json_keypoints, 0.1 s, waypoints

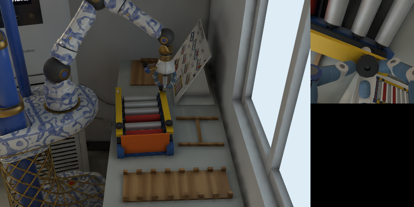R 494 -158 116, 0 0 -100, 53 85 0, 33, tips 0 -18 143, 21 19 146, -21 17 146. Base. Camera -303 -1437 1071, 41 71 -57, 87 -50 0
{"arm": {"points": [494.5, -158.4, 236.1, 480.3, -180.5, 116.1, 508.3, -135.5, 116.2], "thumb": [0.0, -18.2, 143.0], "index": [21.4, 19.2, 145.5], "middle": [-20.7, 16.6, 146.3]}, "base": [0.0, 0.0, 0.000]}

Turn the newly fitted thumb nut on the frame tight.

{"arm": {"points": [493.6, -160.2, 236.9, 494.4, -181.4, 117.0, 492.9, -139.8, 116.8], "thumb": [0.0, -24.2, 145.3], "index": [13.9, 6.5, 141.7], "middle": [-20.6, 16.5, 146.4]}, "base": [-0.1, 0.0, 0.000]}
